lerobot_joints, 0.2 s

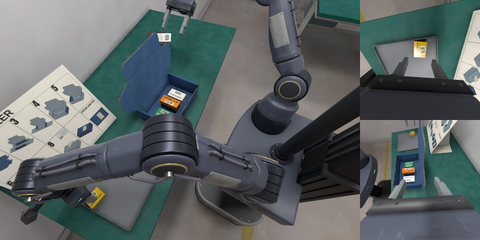R joints 9 40 3 50 28 94 -96, 587 -181 271, -1 77 -64, 100 1 0, 75. L joints 8 40 -37 62 7 71 46, 516 495 102, 0 0 -100, 99 -12 0, 62. Torso joints 444. Base. Camera 201 404 711, 26 -43 -87, -86 -51 -1
{"right_j1.pos": 8.8, "right_j2.pos": 40.1, "right_j3.pos": 3.4, "right_j4.pos": 49.8, "right_j5.pos": 27.8, "right_j6.pos": 93.6, "right_j7.pos": -96.1, "right_grip.pos": 69, "left_j1.pos": 8.1, "left_j2.pos": 40.2, "left_j3.pos": -36.6, "left_j4.pos": 62.4, "left_j5.pos": 6.9, "left_j6.pos": 71.4, "left_j7.pos": 46.3, "left_grip.pos": 57, "t1.pos": 443.7, "forward.pos": 0.0, "left.pos": 0.0, "turn_left.pos": 0.0}

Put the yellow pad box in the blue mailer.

{"right_j1.pos": 8.8, "right_j2.pos": 40.2, "right_j3.pos": 3.4, "right_j4.pos": 49.8, "right_j5.pos": 27.8, "right_j6.pos": 93.6, "right_j7.pos": -96.1, "right_grip.pos": 69, "left_j1.pos": 9.7, "left_j2.pos": 41.3, "left_j3.pos": -36.6, "left_j4.pos": 60.2, "left_j5.pos": 7.6, "left_j6.pos": 72.3, "left_j7.pos": 46.6, "left_grip.pos": 57, "t1.pos": 443.7, "forward.pos": 0.2, "left.pos": 0.1, "turn_left.pos": 0.0}
